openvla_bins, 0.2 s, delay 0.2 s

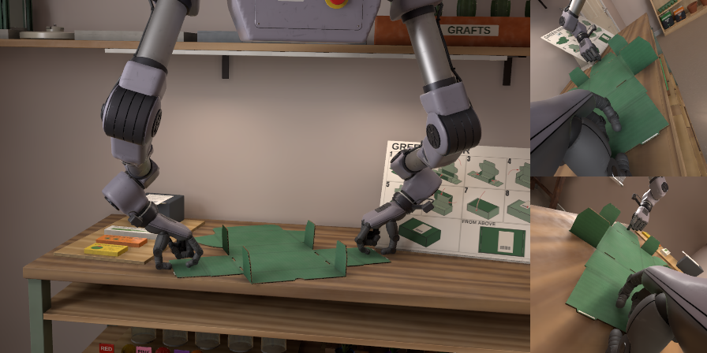R 275 198 1738, -12 98 16, -98 -10 -15, 17, tips 15 24 108, 23 68 109, 5 44 74, -11 40 66, -27 38 59. L -199 214 1599, 8 97 21, -94 14 -30, 17, tips 15 -24 108, 23 -69 110, 5 -43 74, -11 -40 66, -27 -38 60. Base. Camera 495, 2 -98 -18

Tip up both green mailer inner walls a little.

125 126 127 128 128 128 44 128 128 128 128 128 128 128 128 128 128 128 128 128 128 128 130 126 128 128 128 128 46 128 128 128 128 128 128 128 128 128 128 128 128 128 128 128 128 128 128
